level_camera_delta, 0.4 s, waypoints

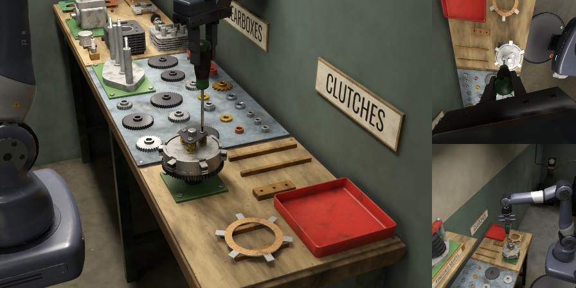R -25 416 1049, -1 100 -1, -71 -1 -70, 31. Base. Camera 715, 0 51 86, 100 0 0

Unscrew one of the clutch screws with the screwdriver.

R503503502500390501490 B500500500
